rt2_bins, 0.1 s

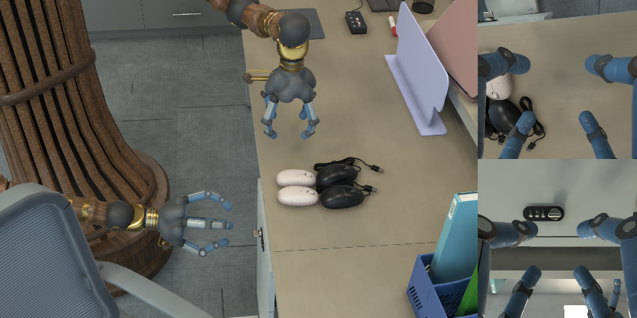R 712 -13 645, 70 69 -19, -40 60 69, 72, tips 0 -46 179, 46 0 179, 0 46 179, -46 0 179. L 728 236 851, 0 0 -100, -100 9 0, 96, tips 0 58 179, 57 0 179, 0 -57 179, -57 0 179. Camera 1442 -749 1818, -50 55 -67, 75 66 -2

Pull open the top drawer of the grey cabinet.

0 133 132 123 128 128 128 182 128 132 128 124 128 128 128 124 128 132 128 128 128 128 128 128 128 128 130 128 128 128 128 128 128 128 128 128 128 128 128
